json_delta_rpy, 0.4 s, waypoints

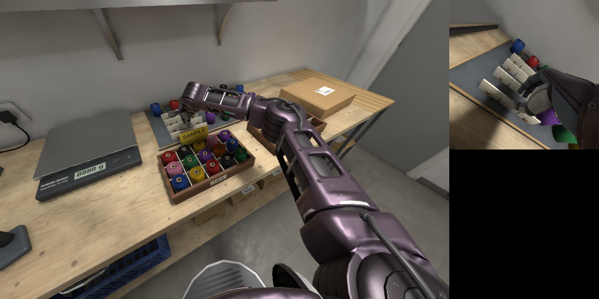R 664 -9 74, 9 2 -100, 97 24 9, 16, tips 13 25 104, 20 53 105, 5 54 105, -8 34 55, -18 33 50. Base. Camera 128 -23 459, 66 -18 -73, -27 -96 0

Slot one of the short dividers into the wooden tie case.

{"arm": {"position": {"x": 1.7, "y": -3.2, "z": -37.6}, "rotation": {"roll": 0.1, "pitch": 0.1, "yaw": 0.5}, "thumb": {"thumb_x": 0.5, "thumb_y": -0.1, "thumb_z": -0.6}, "middle": {"middle_x": 0.0, "middle_y": 0.2, "middle_z": 0.1}, "ring": {"ring_x": -0.1, "ring_y": 0.0, "ring_z": -0.7}, "little": {"little_x": 0.2, "little_y": 0.0, "little_z": 0.1}}, "base": {"forward": 0.1, "left": 0.1, "turn_left": 0.0}}
